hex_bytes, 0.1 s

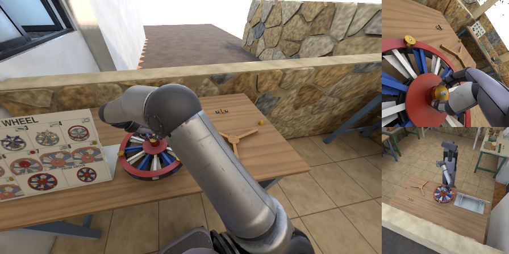R -161 434 350, -1 100 1, 96 1 28, 27, tips 12 18 105, 20 57 105, 6 58 105, -8 36 47. Base. Head -26 46. Camera 541, 0 72 70, 100 0 0

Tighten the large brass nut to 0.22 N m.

7FE80680E7F8803A25D81800800800800800800800800800800800800800800800800800
